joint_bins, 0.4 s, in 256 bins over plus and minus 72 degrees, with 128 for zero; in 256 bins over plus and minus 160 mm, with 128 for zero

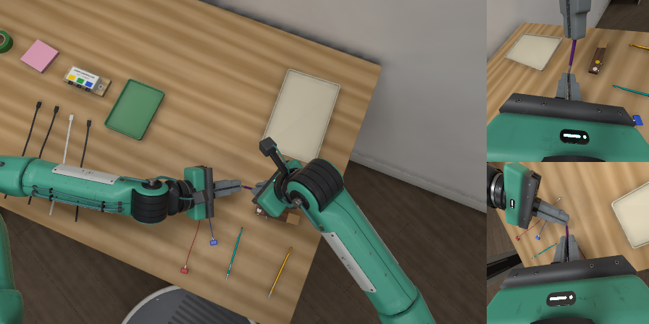R joints 74 15 -66 92 -92 87 -9, 561 81 133, -10 43 -90, 98 -10 -16, 5. L joints 57 60 -75 131 30 -43 -163, 549 138 72, 66 -53 -54, -75 -51 -42, 4. Torso joints 548. Camera 414 23 927, 22 15 -96, 54 -84 0

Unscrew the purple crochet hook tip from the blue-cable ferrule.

128 136 122 147 107 111 64 0 128 128 128 128 128 128 128 0 128
